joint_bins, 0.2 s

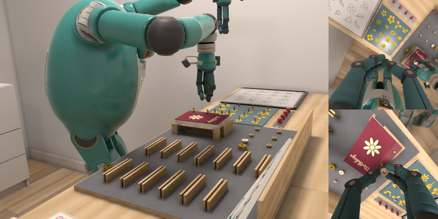R joints 63 69 -51 125 84 -95 -35, 367 -228 125, 0 -1 -100, -23 97 -1, 9, tips 0 -13 145, 12 13 146, -12 12 146. L joints 113 31 -66 74 -77 104 -21, 468 -18 336, 0 0 -100, -1 -100 0, 0, tips 0 5 145, 12 -3 146, -12 -3 146. Torso joints 479. Base. Camera 208 -1293 375, 1 97 -26, 100 -2 -5

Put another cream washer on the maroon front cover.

123 128 126 126 122 132 125 0 128 128 128 128 128 128 128 128 128 128 128 128 128 128 128 128 0 128 128 128 128 128 128 128 128 128 128 128 128 128
